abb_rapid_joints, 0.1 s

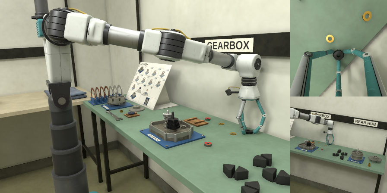R joints 76 36 -89 46 86 -74 2, 707 -446 12, 2 0 -100, 99 14 2, 39, tips 0 -26 200, 22 13 199, -23 13 199. Torso joints 396. Base. Camera -118 -1145 416, 43 88 -22, 89 -45 -6
MoveAbsJ [75.5,36.3,-88.9,46.0,85.9,-74.4,2.2], vmax, fine, tool0;
g_MoveTo 38.8;
Set_thumb [0.0,-25.7,199.6];
Set_index [21.7,13.1,199.5];
Set_middle [-22.7,13.4,199.5];
Set_torso [396.1];
Set_base [0.0,0.0,0.0];

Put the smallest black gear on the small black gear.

MoveAbsJ [75.5,36.3,-88.9,46.1,85.9,-74.4,2.2], vmax, fine, tool0;
g_MoveTo 20.3;
Set_thumb [0.0,-7.7,194.6];
Set_index [1.7,0.1,192.5];
Set_middle [-1.7,1.4,192.5];
Set_base [0.0,0.1,0.0];
